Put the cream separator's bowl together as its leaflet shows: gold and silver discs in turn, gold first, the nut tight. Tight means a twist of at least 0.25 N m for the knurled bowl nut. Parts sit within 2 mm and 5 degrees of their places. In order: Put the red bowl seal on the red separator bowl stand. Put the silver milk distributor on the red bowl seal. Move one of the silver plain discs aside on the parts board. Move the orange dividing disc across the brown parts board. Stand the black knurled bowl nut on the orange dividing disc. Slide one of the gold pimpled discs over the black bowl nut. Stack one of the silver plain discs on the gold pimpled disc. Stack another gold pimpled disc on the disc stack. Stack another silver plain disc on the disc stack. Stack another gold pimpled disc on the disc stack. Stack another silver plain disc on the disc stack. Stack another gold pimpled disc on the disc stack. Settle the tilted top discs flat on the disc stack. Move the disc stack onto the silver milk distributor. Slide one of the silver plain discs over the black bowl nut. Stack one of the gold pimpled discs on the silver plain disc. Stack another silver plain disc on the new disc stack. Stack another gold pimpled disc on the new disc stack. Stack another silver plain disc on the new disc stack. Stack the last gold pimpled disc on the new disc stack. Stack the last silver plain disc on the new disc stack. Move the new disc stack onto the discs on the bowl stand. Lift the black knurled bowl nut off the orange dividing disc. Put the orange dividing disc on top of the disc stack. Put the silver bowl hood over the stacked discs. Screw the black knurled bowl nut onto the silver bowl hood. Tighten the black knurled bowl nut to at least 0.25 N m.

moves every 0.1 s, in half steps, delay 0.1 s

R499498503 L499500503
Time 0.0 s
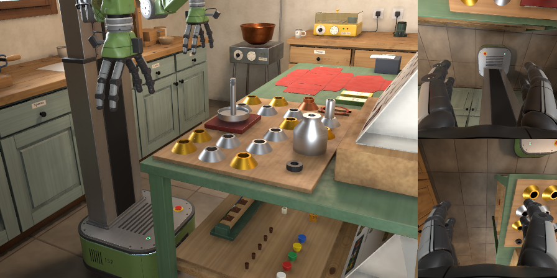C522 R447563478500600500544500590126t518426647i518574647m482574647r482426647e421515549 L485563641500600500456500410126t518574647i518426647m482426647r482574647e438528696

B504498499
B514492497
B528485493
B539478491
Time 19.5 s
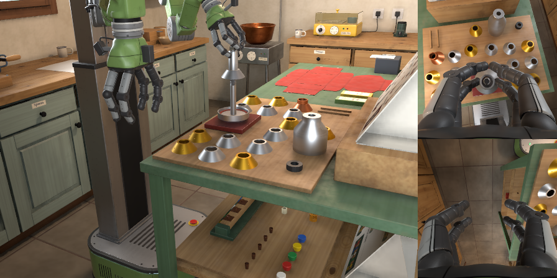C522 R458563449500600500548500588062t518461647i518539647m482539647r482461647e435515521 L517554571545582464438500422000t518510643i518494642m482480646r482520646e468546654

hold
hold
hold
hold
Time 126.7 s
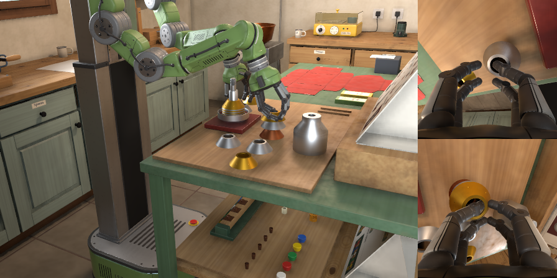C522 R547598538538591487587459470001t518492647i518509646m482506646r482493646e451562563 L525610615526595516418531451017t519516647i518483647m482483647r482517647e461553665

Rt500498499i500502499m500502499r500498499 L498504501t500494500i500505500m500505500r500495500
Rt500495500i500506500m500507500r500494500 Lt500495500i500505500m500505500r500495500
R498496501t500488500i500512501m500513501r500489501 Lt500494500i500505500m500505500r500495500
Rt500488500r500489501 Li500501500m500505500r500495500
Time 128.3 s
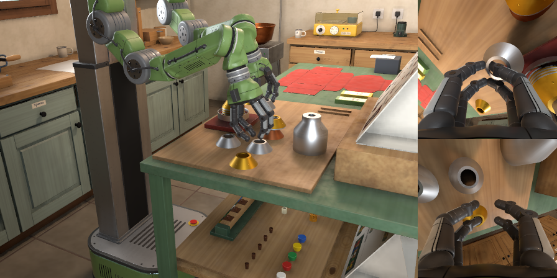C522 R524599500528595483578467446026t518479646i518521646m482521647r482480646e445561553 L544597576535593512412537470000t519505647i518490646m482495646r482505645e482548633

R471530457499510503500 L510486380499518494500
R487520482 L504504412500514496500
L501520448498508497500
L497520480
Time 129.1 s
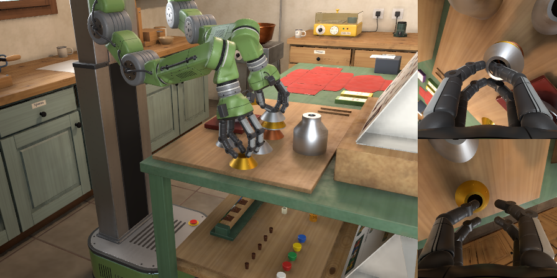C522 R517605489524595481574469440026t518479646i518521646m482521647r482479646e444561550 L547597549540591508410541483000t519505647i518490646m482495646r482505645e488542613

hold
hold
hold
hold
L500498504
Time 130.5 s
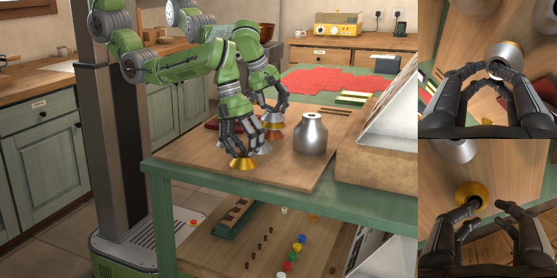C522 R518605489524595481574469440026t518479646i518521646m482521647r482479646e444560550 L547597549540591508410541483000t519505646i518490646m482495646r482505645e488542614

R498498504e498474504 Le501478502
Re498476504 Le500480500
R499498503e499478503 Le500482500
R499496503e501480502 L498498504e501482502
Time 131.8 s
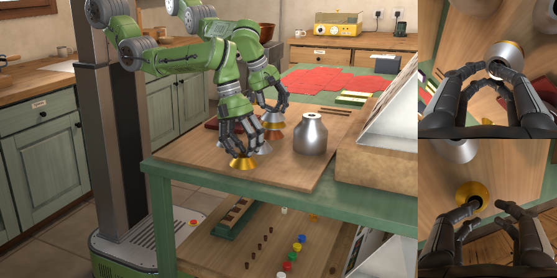C522 R518606489524595481574469440025t518479646i518520646m482520647r482480646e443551551 L547597549540591508410541483000t519505647i518490646m482494646r482505645e488534613

R500524500t500505500i500495500m500494500r500505500 L498500501t500501500i500499500m500499500r500501500
R498512504499500498500t500505500i500495500m500495500r500505500 Lt500501500i500498500m500498500r500502500
Rt500504500i500495500m500494500r500505500 Lt500502500i500498500m500498500r500502500
R499498503t500504500i500495500m500494500r500505500 L499496503t500508499i500494500m500494500r500506500
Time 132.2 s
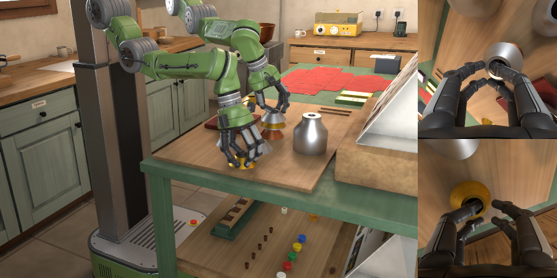C522 R518612489524595481574469440013t518486646i518515647m482514647r482486646e443552551 L547597548540591508410541483003t519508647i518488646m482492646r482508646e488534613

Rt500504500i500495500m500494500r500505500 L499496503t500515499i500488500m500488500r500512500
Rt500504500i500495500m500494500r500505500 L499496503
R499496503t500505500i500495500m500495500r500505500 L500492504t500507500i500494500m500492501r500508501
R500474507t500501499i500499499m500498499r500501499 L499472510498498501500t500501500i500499500
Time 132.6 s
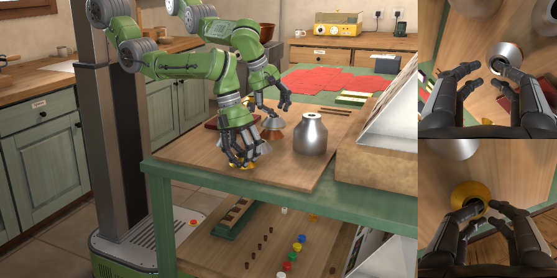C522 R518612489525595481574469440004t518490647i518510647m482507647r482491647e443552551 L547597549540591508410541483026t519520646i518479646m482483646r482517646e488534613

R505450516500498500500t500505497i500492496m500493496r500506496 L495454526498492501500t500499500i500502500
R524436546499490498500t500508496i500486493m500487493r500512494 L488466568495476503500m500499500r500501500
R542438580498482497500t500511495i500483492m500484491r500516492 L480492611493460507500
R557446606497478495500i500485493m500485492r500515493 L477512637492450510500
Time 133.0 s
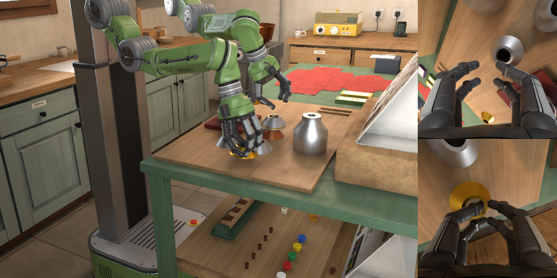C522 R520604492526595481575468442000t518492646i518508646m482505646r482493646e443551552 L546590554538592509411539475027t519522646i518478646m482480647r482520647e487534618

R564454614497478495500 L477518641492446510500
R566464614499478494500 L477520641496444509500
R566472614499476494500 L476520640498444508500
R564482614497476492500 L476522640500444507500
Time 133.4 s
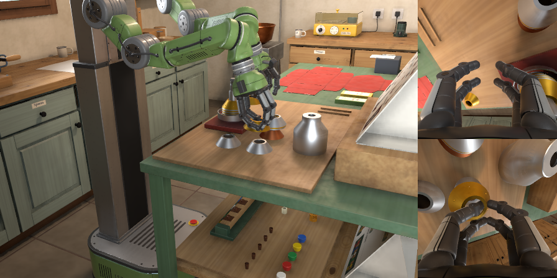C522 R533594515532593483582464455000t518492646i518507646m482505646r482494645e445551558 L542593582528595515424531443027t519521646i518479646m482479647r482521647e481539636

R560492608497478492500 L476522640500444504500
R544510581499484494500 L474520641502444503500
R525524548500490496500 L473520639505444504500
R508522521 L475522638507446503500
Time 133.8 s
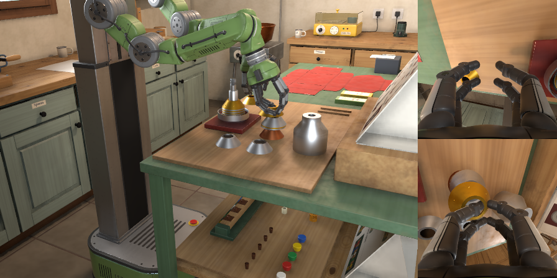C522 R545593535538592486586460468000t518492646i518507646m482505646r482494645e449551563 L537597610517596522450528418027t519521646i518479646m482479647r482521647e472542652

L477522630506448501500
L481526599506460501500
L485530563506474501500
L493520530504488500500
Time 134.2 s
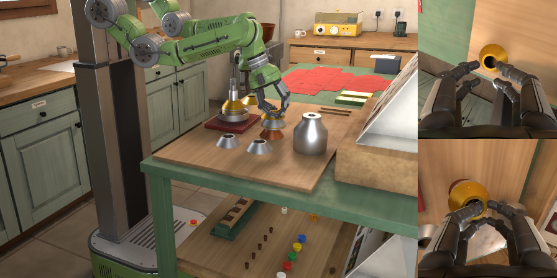C522 R547596538539591487586459470000t518492646i518507646m482505646r482494645e448551564 L533602636507596528480529406027t519521646i518479646m482479647r482521647e463542659

L496508512
hold
hold
hold
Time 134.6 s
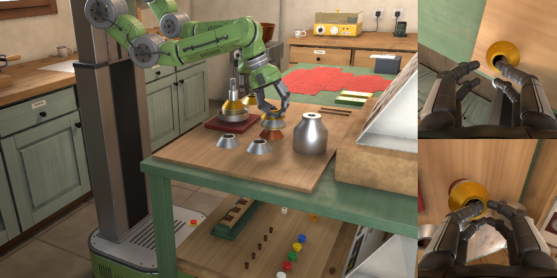C522 R547596538539591487586459470000t518492646i518507646m482505646r482494645e448552564 L532605640505595530485530406027t519521646i518479646m482479647r482521647e462543660

hold
hold
R499500498 L499500498
R498500497 L498500497
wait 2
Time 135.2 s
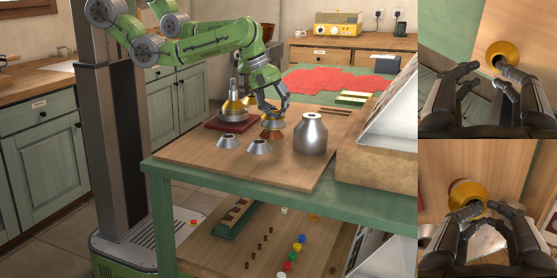C522 R547596537539591487586459470000t518492646i518507646m482505646r482494645e448552564 L532605639505595530485531406027t519521646i518479646m482479647r482521647e462543660

hold
R500498504t500505498i500493497m500492497r500508497
R504496507t500501500i500499500m500499500r500501500
R503498505t500499500i500501500m500501500r500499500
Rt500498500i500502500m500501500r500498500
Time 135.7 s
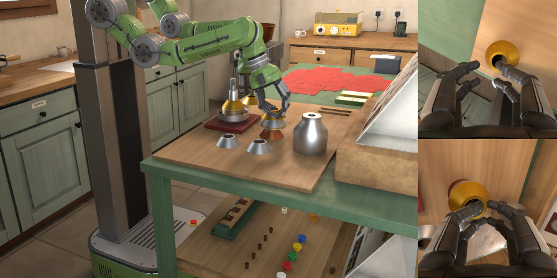C522 R548596538539591487586459470001t518491647i518508646m482506646r482493646e449551564 L532605639505595530485531406027t519521646i518479646m482479647r482521647e462543660

Rt500498499i500502499m500502499r500498499
Rt500498499i500503499m500503499r500498499
Rt500491500i500509500m500511500r500491500
R497496499t500487500i500511501m500513501r500489501
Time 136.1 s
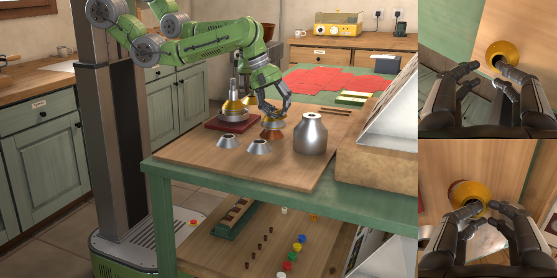C522 R548596538539591487586459470007t518488646i518510645m482508645r482490645e449551564 L532605639505595530485531406027t519521646i518479646m482479647r482521647e462543660

Rt500490500m500511501
R497492499t500497500r500494501
R493474500
R483460496501502502500t500502500
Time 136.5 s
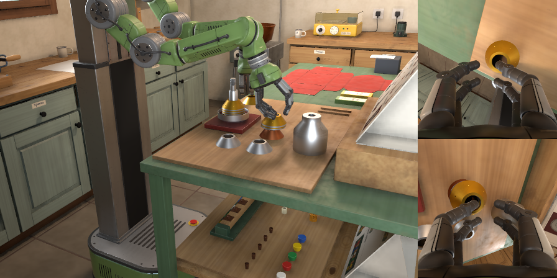C522 R547595538539591487586459470027t518477646i518520646m482520647r482480646e449551564 L532605639505595530485531406027t519521646i518479646m482479647r482521647e462543660

R451478481500506504500
R414508468503512508500
R392530459504514510500
R386538458504514510500
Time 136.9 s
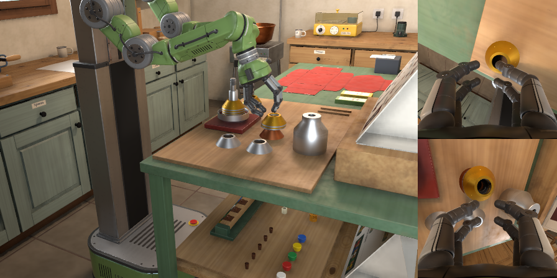C522 R535592534535593486586462465026t518479646i518520646m482521647r482479647e443552564 L532605639505595530485530406027t519521646i518479646m482479647r482521647e462543660

R389542458504516510500
R399542462503514508500
R426540473501510506500
R453538485500506504500
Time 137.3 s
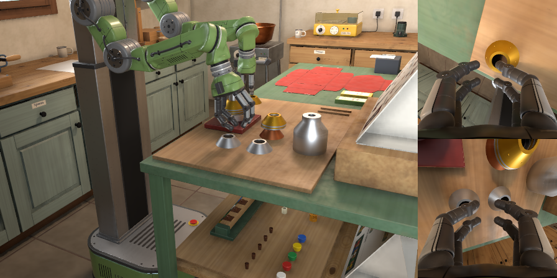C522 R514601526529595486584467456026t518479646i518520646m482521647r482479647e428555566 L532605639505595530485530406027t519521646i518479646m482479647r482521647e462543660

R479524492499504503500
R492510498
hold
hold
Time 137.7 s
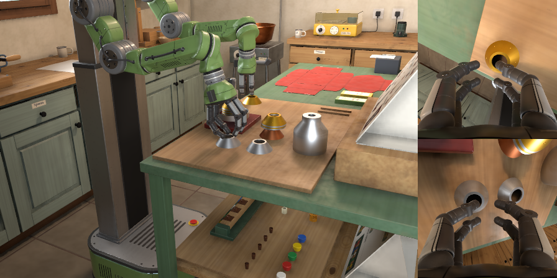C522 R510605524527595485583469454026t518479646i518520646m482521647r482479647e425556568 L532605639505595530485531406027t519521646i518479646m482479647r482521647e462543660

hold
R498516501t500504500i500495500m500495500r500505500
R498532501
R498534501m500495500r500505500
R500524500500500500500t500504500i500495500m500495500r500505500
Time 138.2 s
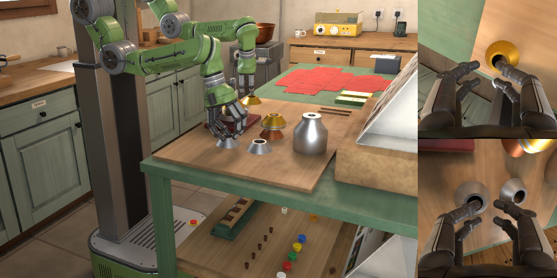C522 R510608525527595485583469454020t518482646i518518646m482518647r482482647e424557568 L532605639505595530485531406027t519521646i518479646m482479647r482521647e462543660

R498514501i500495500m500495500r500505500
Rt500503501m500495500r500505500
Rt500504501i500495500m500495500r500505500
Rt500504500i500495500m500495500r500505500
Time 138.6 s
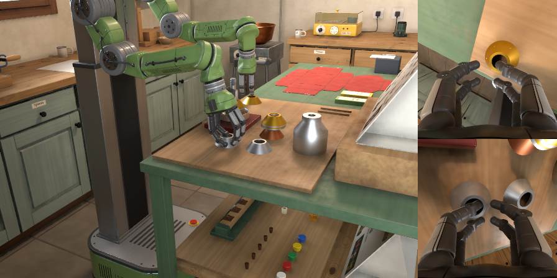C522 R510612525527595485583469454010t518486646i518512646m482512647r482488647e424558568 L532605639505595530485531406027t519521646i518479646m482479647r482521647e462543660

Rt500505500i500495500m500495500r500505500
R498496501t500505500i500495500m500495500r500505500
R501476502t500502499i500497499m500497499r500503499
R509452504t500505497i500490495m500492496r500508496
